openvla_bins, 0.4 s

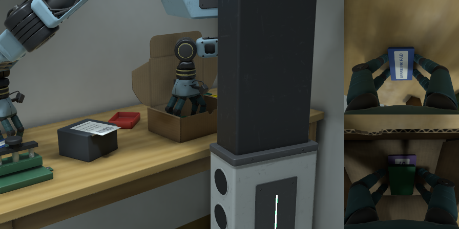R 45 18 1502, 2 96 28, -78 19 -60, 63, tips 19 -40 131, 19 40 131, -19 40 131, -19 -40 131. L -479 80 1396, 2 96 29, 89 11 -45, 45, tips 19 29 131, 19 -32 131, -19 -31 130, -19 31 130. Base. Camera 1274, -2 -96 -28

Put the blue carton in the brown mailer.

127 96 119 128 128 128 147 128 128 128 128 128 128 128 128 128 128 128 128 128 128 128 128 128 128 68 128 128 128 128 128 128 128 128 128 128 128 128 128 128 128
